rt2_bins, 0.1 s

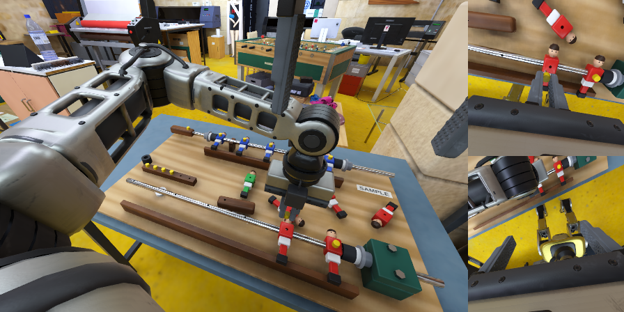R 277 37 418, 0 0 -100, 0 -100 0, 110. L 367 69 139, 0 0 -100, 21 -98 0, 11. Base. Head 33 39. Camera 112 46 483, 65 42 -63, 54 -84 0

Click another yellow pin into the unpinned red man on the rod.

0 128 128 128 128 128 128 0 128 125 124 128 128 128 255 128 128 128 128 128
